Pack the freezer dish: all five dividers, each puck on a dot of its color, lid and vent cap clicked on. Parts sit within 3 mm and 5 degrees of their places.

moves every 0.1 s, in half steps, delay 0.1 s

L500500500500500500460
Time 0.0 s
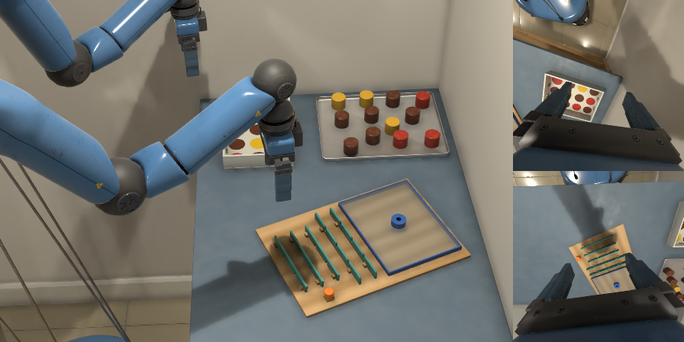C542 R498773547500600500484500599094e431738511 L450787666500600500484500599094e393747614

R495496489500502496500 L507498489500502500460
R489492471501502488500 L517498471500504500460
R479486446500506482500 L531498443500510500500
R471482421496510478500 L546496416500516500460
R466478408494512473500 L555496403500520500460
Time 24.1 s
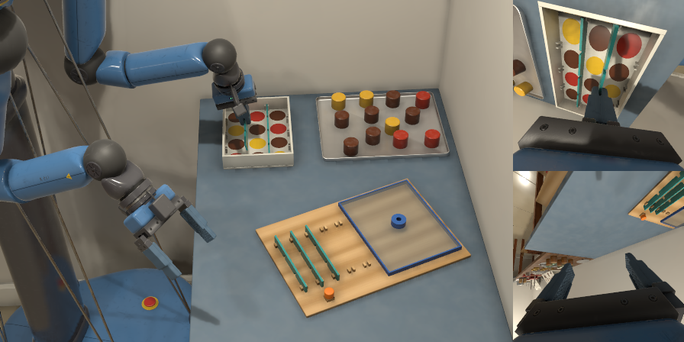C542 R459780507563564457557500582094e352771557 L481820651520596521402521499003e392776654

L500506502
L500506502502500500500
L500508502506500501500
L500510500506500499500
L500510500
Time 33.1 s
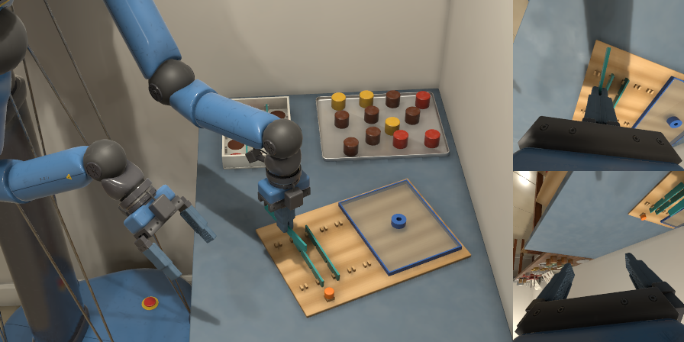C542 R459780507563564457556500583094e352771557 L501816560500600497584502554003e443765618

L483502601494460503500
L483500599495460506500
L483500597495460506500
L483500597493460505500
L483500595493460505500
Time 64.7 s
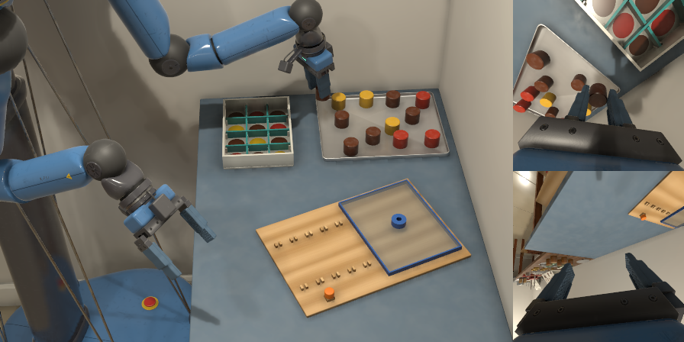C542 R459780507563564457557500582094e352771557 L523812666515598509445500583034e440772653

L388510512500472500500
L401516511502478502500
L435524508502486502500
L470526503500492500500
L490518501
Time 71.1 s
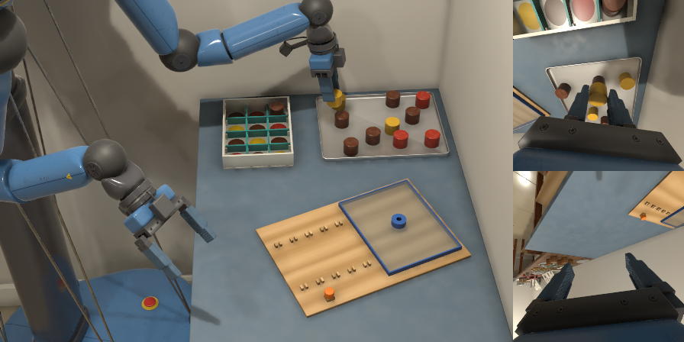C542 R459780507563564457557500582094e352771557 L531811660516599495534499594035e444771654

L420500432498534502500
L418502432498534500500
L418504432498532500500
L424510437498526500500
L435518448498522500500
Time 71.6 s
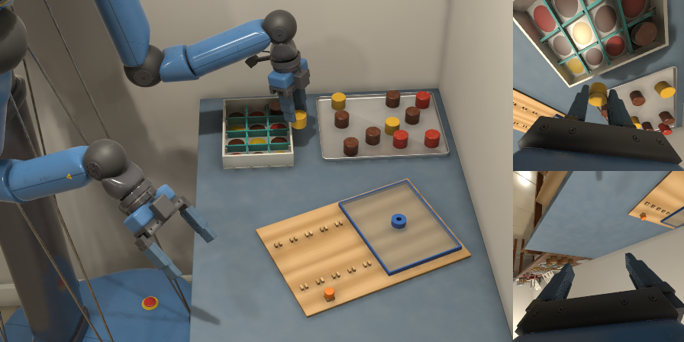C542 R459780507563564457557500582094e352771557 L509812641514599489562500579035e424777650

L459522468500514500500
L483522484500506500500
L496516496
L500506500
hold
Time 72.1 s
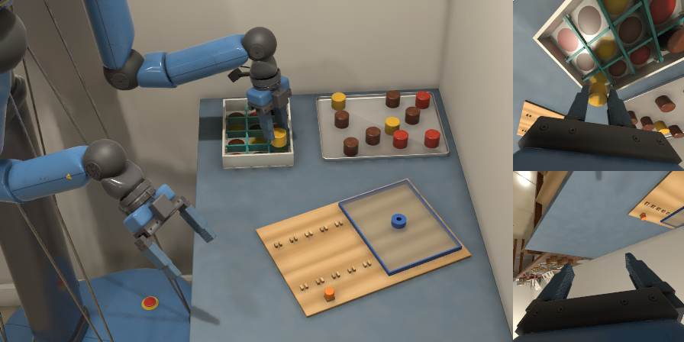C542 R459780507563564457557500582094e352771557 L499817633513598488570500571035e414778650

hold
hold
L500510498
L502524498
L500536500
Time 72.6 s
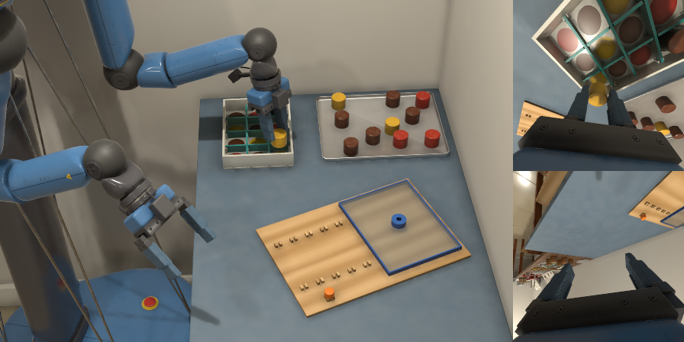C542 R459780507563564457557500582094e352771557 L499818633513598488570500571035e414778650

L500542500
L500536500
L500522500500500498504
L500510500
hold
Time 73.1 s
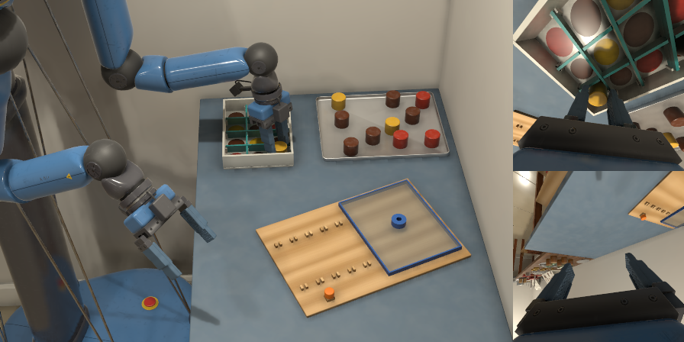C542 R459780507563564457557500582094e352771557 L499827633513598488570500571035e413778650

hold
hold
hold
hold
hold
hold
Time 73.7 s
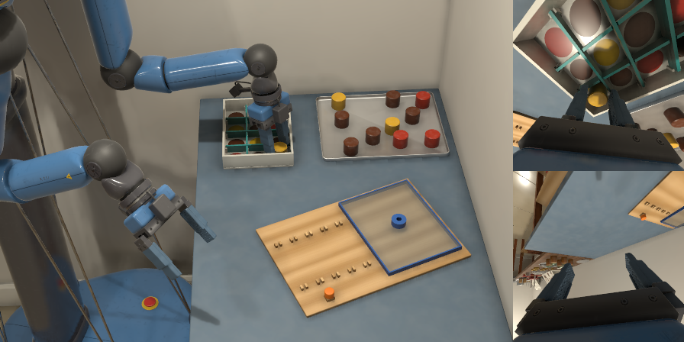C542 R459780507563564457557500582094e352771557 L499827633513598488570500571039e413778650

hold
L502478500
L510458501500498500500
L541452508500490500500
L577456515500480500506
L601474517500474500500
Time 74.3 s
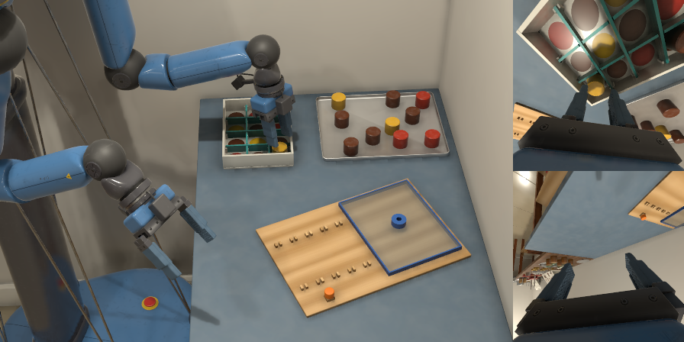C542 R459780507563564457557500582094e352771557 L503820634514598488568499573039e417777649

L611492518500472500500
L611500520498470498500
L611498520498468498500
L611498520500470498500
L609500518500472496500
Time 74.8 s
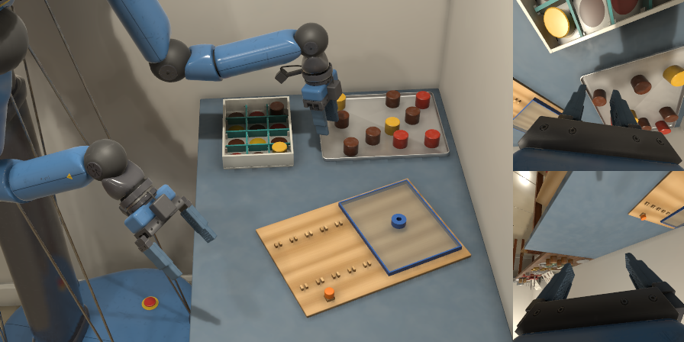C542 R460780507563564457557500582094e352771557 L533817639517598491546500589045e444771648

L603506518498474496500
L589514516498480498500
L557520511500488498500
L526522504500494498500
L508516501
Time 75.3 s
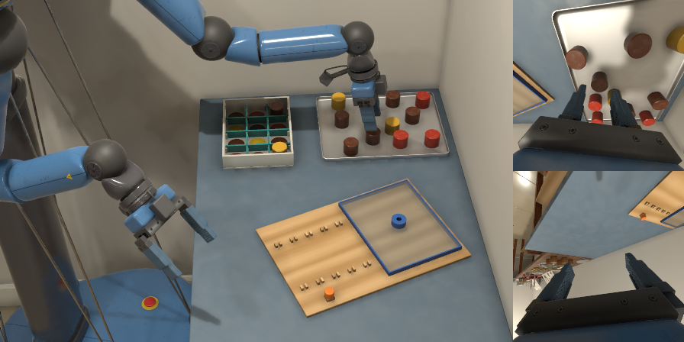C542 R460780507563564457557500582094e352771557 L557820643519598494526500596045e466758649

hold
hold
hold
hold
L498512500
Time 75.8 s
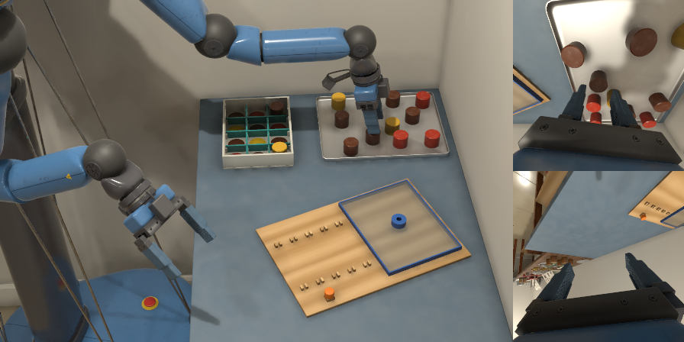C542 R459780507563564457557500582094e352771557 L558822643520598495526500597045e467757649

L494524497500498500497
L494526497
L498522500
L500512500
hold
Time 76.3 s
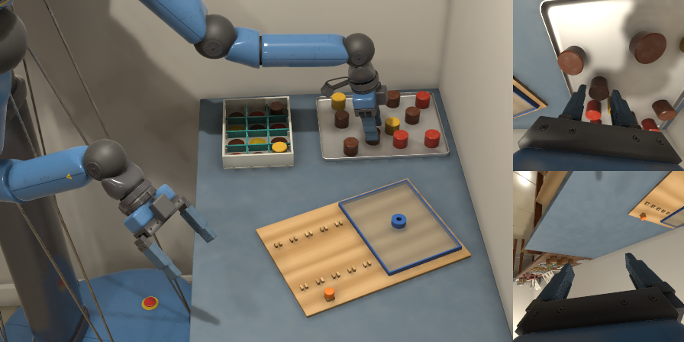C542 R459780507563564457557500582094e352771557 L558827643520598495525500597045e467758649

L500500500500500500497
hold
L500498500500500500497
hold
L500498500500500500497
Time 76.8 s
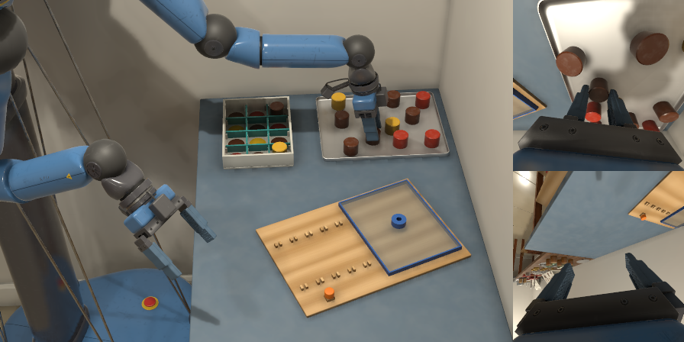C542 R459780507563564457557500582094e352771557 L558828643520598495525500597036e467757649

hold
L500496500
L500478500
L496456500
L478434502500498500500
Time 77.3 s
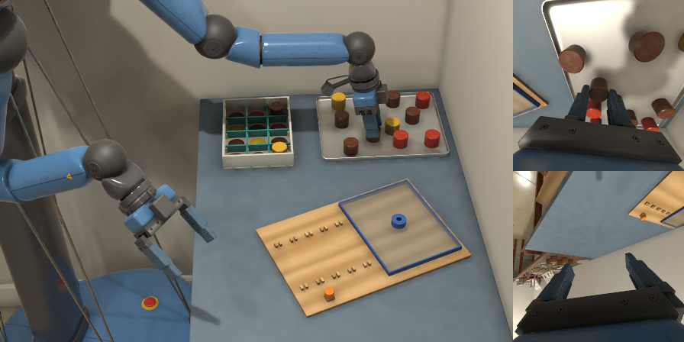C542 R460780507563564457557500582094e352771557 L558824643520598495525500597034e467758649

L454424502500494500500
L419446502500488500500
L393478502500486500500
L381496503500484502500
L381500503500482502500
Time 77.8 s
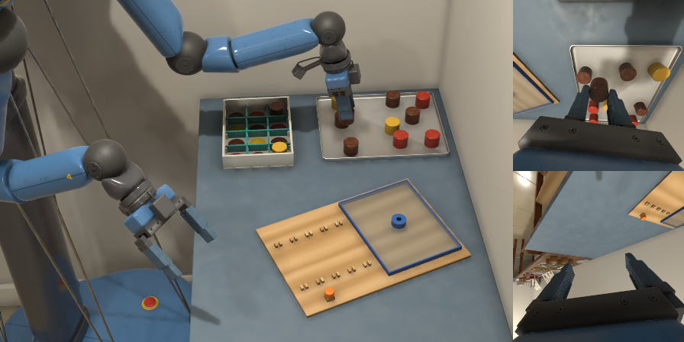C542 R459780507563564457557500582094e352771557 L538811644521598497516500599034e450768649

L381502503500482502500
L381504503500484502500
L389512502500486500500
L405518501500490500500
L440524502500494502500
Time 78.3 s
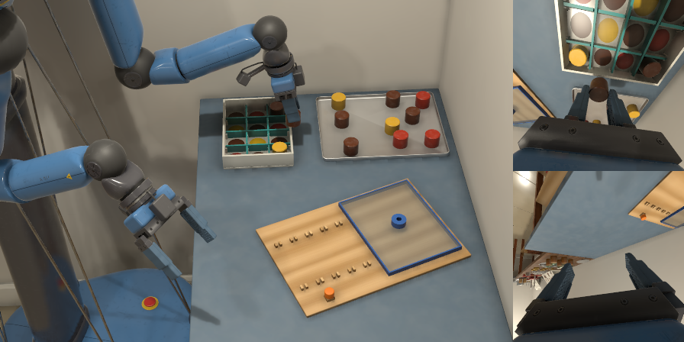C542 R459780507563564457557500582094e352771557 L507813645521598500501500600034e421777650

L472526501500496502500
L492518499
hold
L500500500
hold
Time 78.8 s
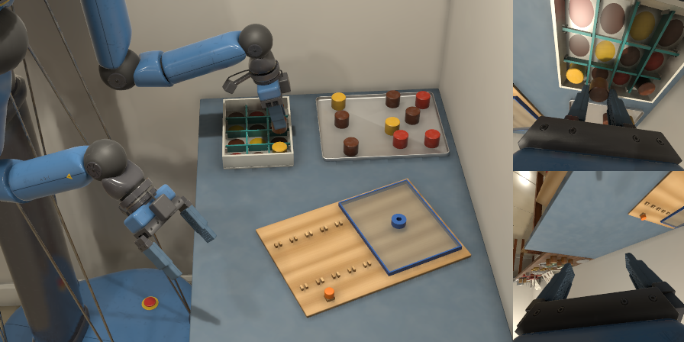C542 R460780507563564457557500582094e352771557 L502817645521598500499500600034e412778650

hold
hold
L498510500
L498524502
L498536502
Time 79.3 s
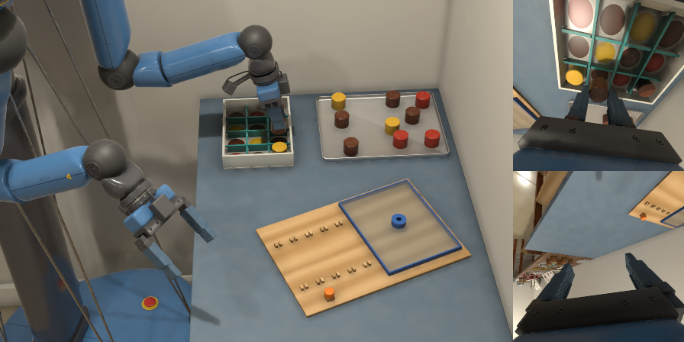C542 R459780507563564457557500582094e352771557 L501818645520598500499500600034e411778650

L500542500
L500536500
L500522500500502500505
L500510500
hold
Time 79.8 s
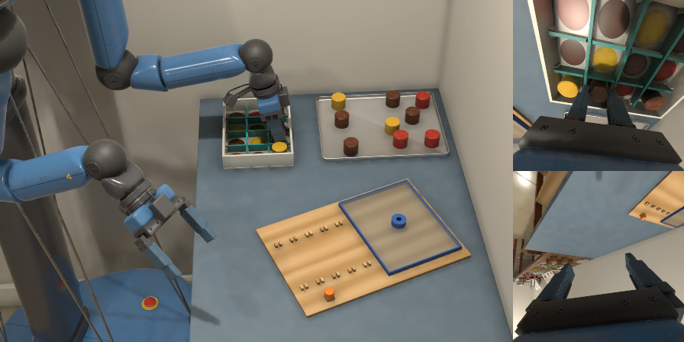C542 R459780507563564457557500582094e352771557 L501827645520598500500500600034e410778650

hold
hold
hold
L500478500
L508458499
L545452496498508498500
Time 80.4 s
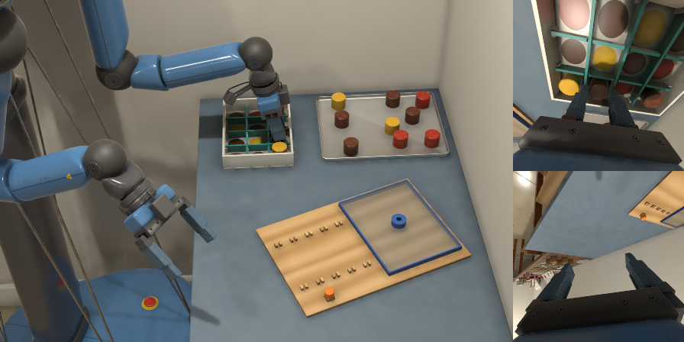C542 R459780507563564457557500582094e352771557 L501824645520598500500500600039e410778650

L583458494498516496506
L605474492497520494500
L613492491497524494500
L615498493497526492500
L613498493497526490500
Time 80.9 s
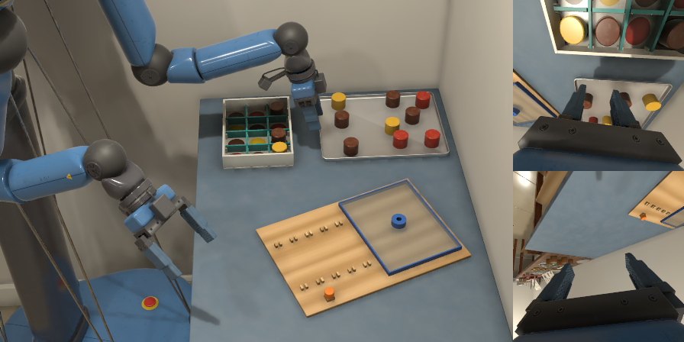C542 R460780507563564457557500582094e352771557 L526817643524597494517502599045e430775649

L613496491497526490500
L613496491499526490500
L613498491499526490500
L613502491499522490500
L603506494499518492500
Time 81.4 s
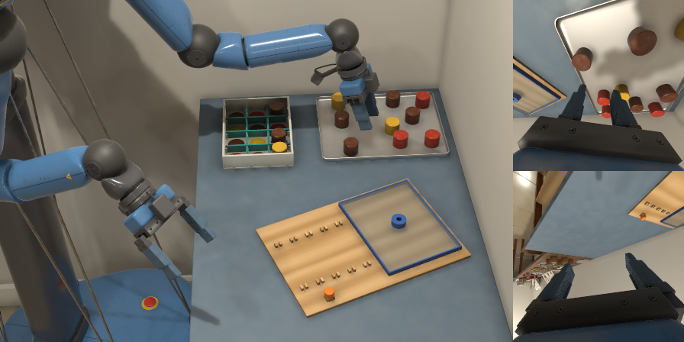C542 R459780507563564457557500582094e352771557 L557817640530594485541502591045e457764650

L589512494499516492500
L559518495499510494500
L528522499500504496500
L508516501
L500506500
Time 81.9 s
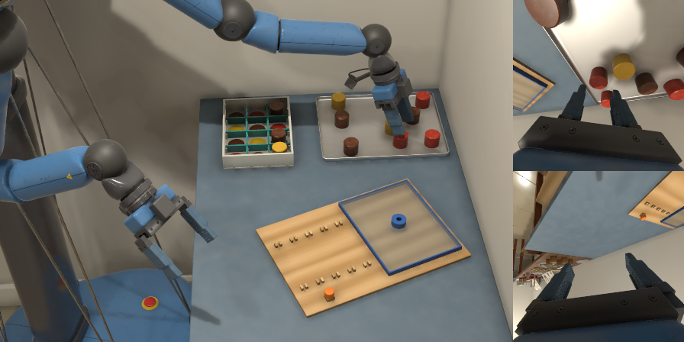C542 R460780507563564457557500582094e352771557 L574821639532593481550500587045e477748650

hold
hold
hold
L498512498
L496524496500500500497
L498526496
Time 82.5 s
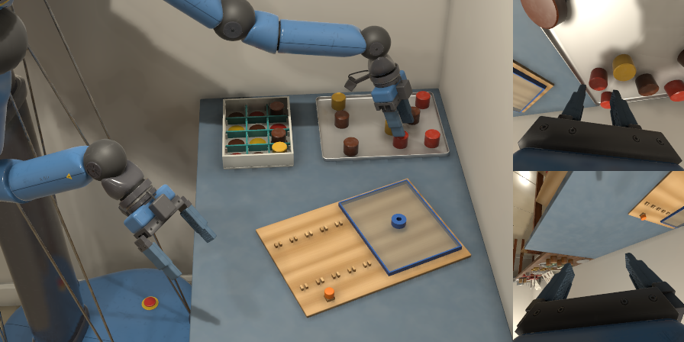C542 R459780507563564457557500582094e352771557 L574822639533593482549500587045e478747650

L500522498
L500512500
L498502500500500500497
hold
L500500500500500500497
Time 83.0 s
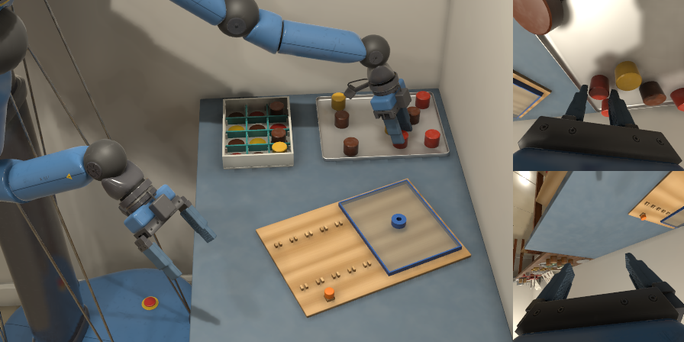C542 R460780507563564457557500582094e352771557 L574827638533593482550500587039e480745650

hold
L500500500500500500497
hold
hold
hold
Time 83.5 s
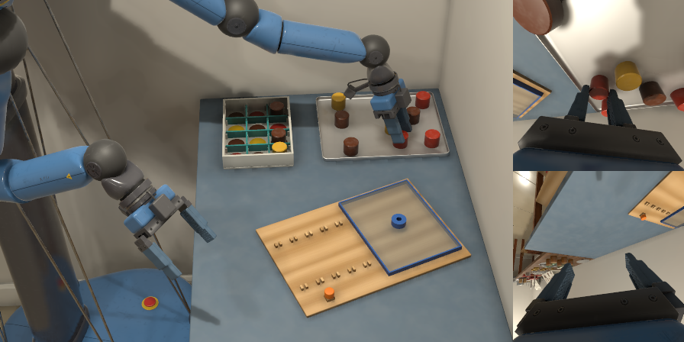C542 R459780507563564457557500582094e352771557 L574827638533593482550500587034e480745650

L498500500500500500497
L500490500500500500496
L500472500500500502508
L494450503
L477432506500496500500
L459432510500490500500
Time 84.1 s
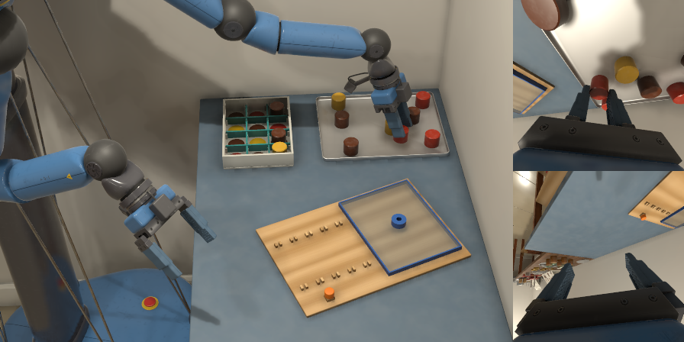C542 R460780507563564457557500582094e352771557 L574821639532593482550500587033e477748650

L428456519500486502500
L403480527500482502500
L395496528500478500500
L395500526500476500500
L395502528500476502500
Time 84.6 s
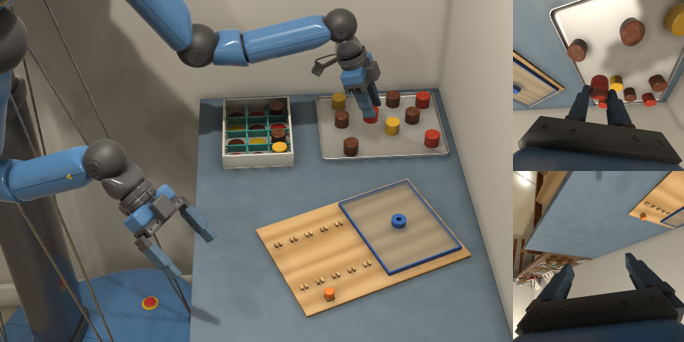C542 R459780507563564457557500582094e352771557 L553811644535593487536500593033e454766651

L393502528500476502500
L395502528500474500500
L395500528500476500500
L393500528500478500500
L395504526500480500500
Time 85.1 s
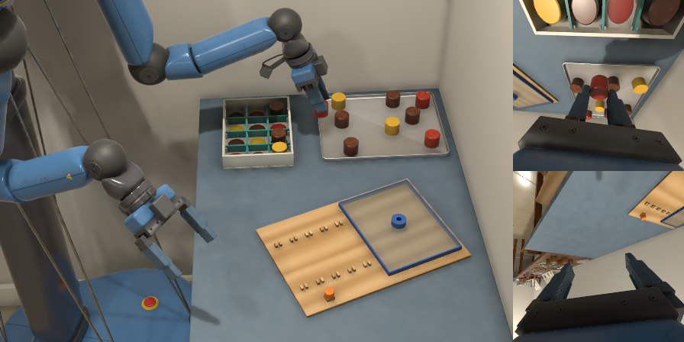C542 R459780507563564457557500582094e352771557 L525811652537593495514500599033e426776651

L407514523500482500500
L426520519502486500500
L455524512
L481522506500498500500
L496514502
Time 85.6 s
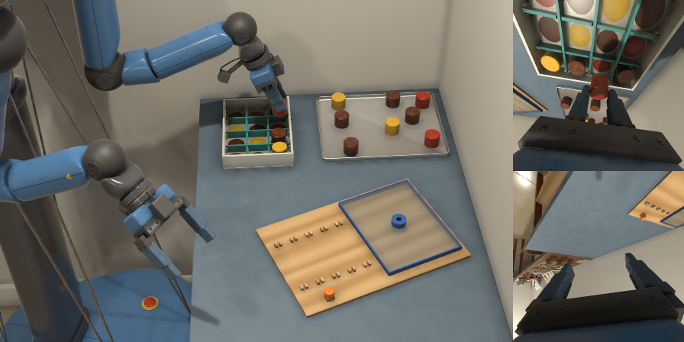C542 R459780507563564457557500582094e352771557 L502814658537593500500499600033e403777650

hold
hold
hold
hold
L500510500500498500500
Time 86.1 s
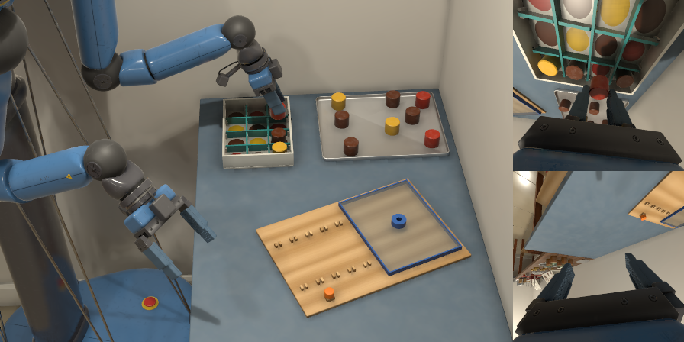C542 R459780507563564457557500582094e352771557 L502816658537593500500500600033e402777649

L500524500
L500536500
L500542500
L498534500
L500520500500500498510
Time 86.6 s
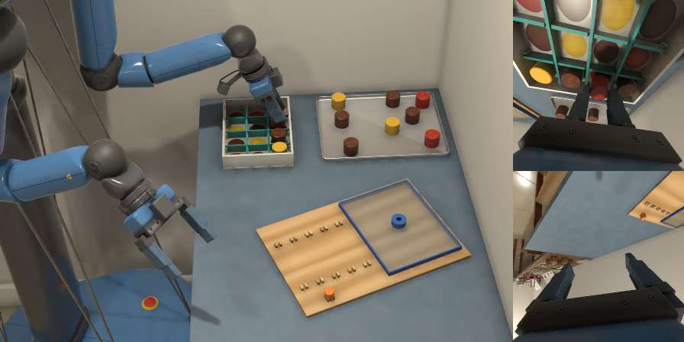C542 R459780507563564457557500582094e352771557 L502824658537593501499500600033e401777649

L500510500500500498506
L500502500500500500500
hold
hold
L500500500
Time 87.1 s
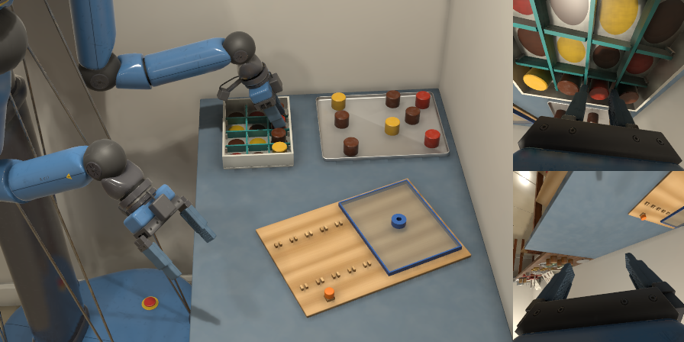C542 R459780507563564457557500582094e352771557 L502826658538593501499500600039e400777649

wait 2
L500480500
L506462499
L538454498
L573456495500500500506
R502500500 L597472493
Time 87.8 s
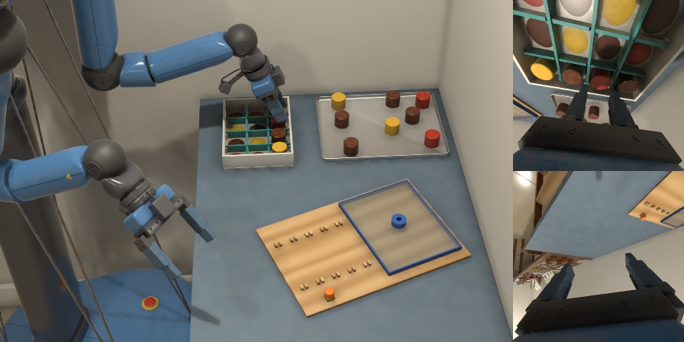C542 R459780507563564457557500582094e352771557 L505820658538592501499500600039e404778650

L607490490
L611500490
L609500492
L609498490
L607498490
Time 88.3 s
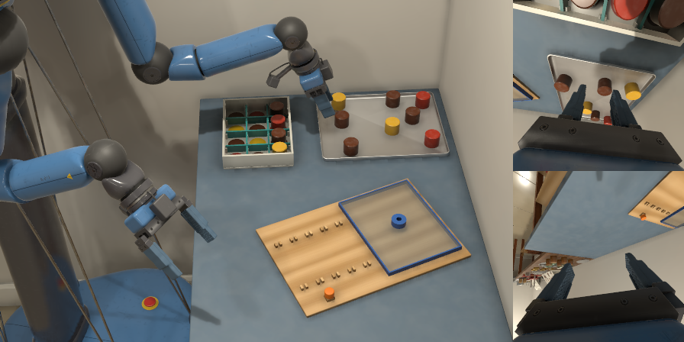C542 R460780507563564457557500582094e352771557 L534817655538593501499500600045e433775651

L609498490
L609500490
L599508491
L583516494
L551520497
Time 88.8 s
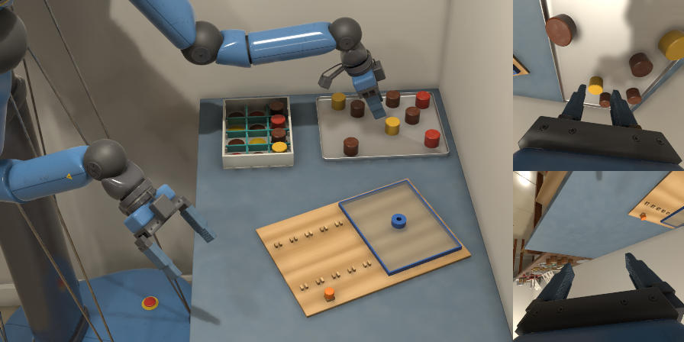C542 R460780507563564457557500582094e352771557 L563817652537593501499500600045e461762651

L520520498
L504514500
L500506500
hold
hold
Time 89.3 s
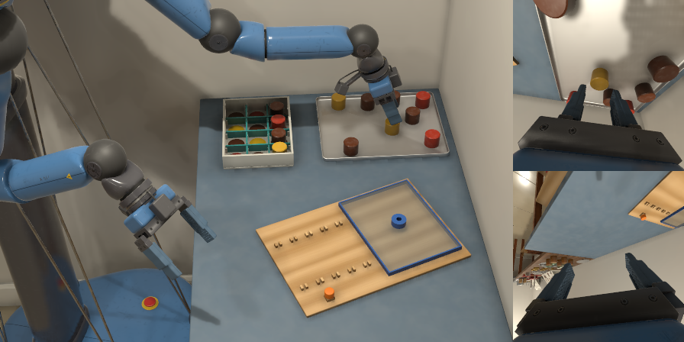C542 R459780507563564457557500582094e352771557 L571821652538593501499500600045e469755651

hold
L500512500498502502500
L500524500498502502497
L500524502
L500520500
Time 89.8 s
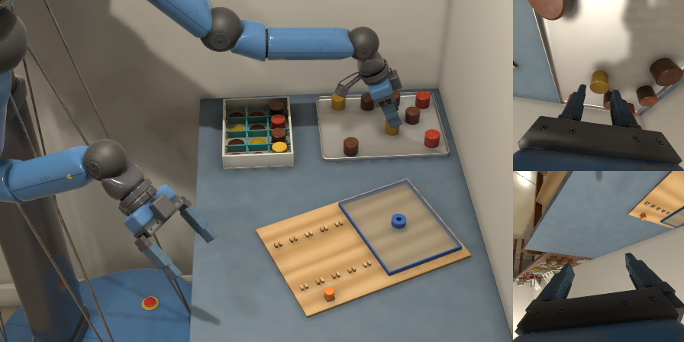C542 R460780507563564457557500582094e352771557 L571824652537593499500501600045e470755651

L500512500
hold
L500500500500500500497
hold
L500498500500500500497
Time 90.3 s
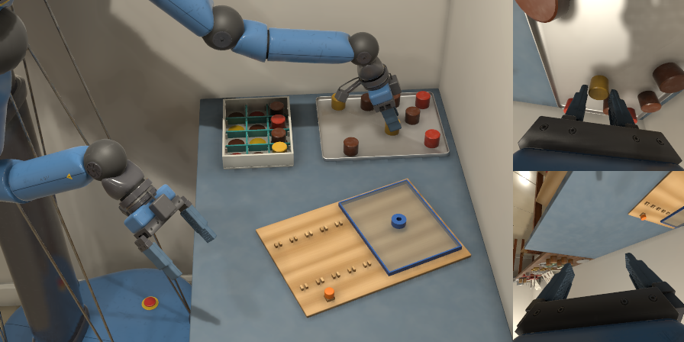C542 R460780507563564457557500582094e352771557 L571827652537593499500501600039e471754651

hold
L500500500500500500497
hold
L500496500
L500480500
L496458500
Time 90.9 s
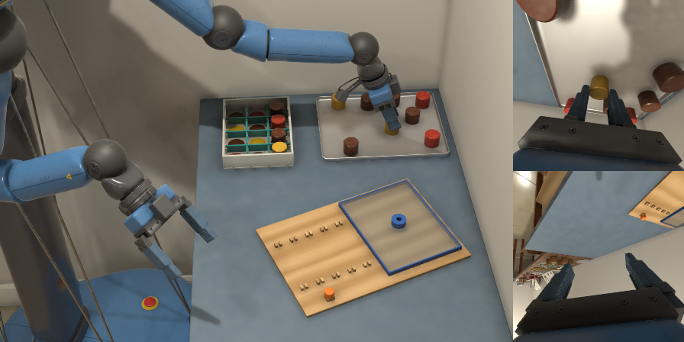C542 R459780507563564457557500582094e352771557 L571827652537593499500501600035e471754651

L478434498
L454420496
L420444493
L394478490
L381496489
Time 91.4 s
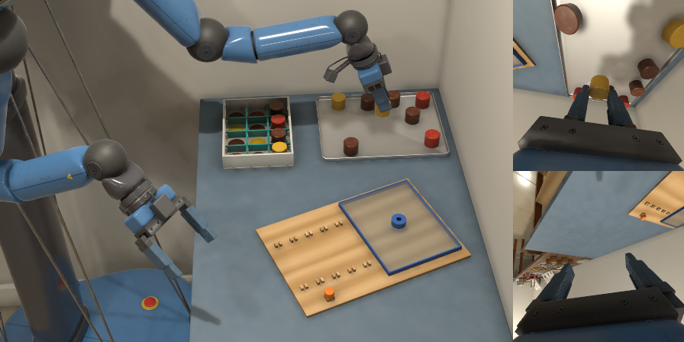C542 R460780507563564457557500582094e352771557 L561811651537593499500501600035e459763651

L381500489
L380502491
L382502491
L381502489
L381502489
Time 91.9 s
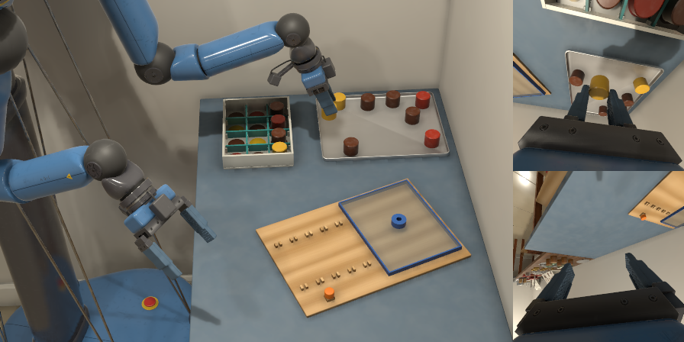C542 R460780507563564457557500582094e352771557 L529811648537593500500501600035e429776650

L381502489
L383502489
L390510492
L406518493
L440524494
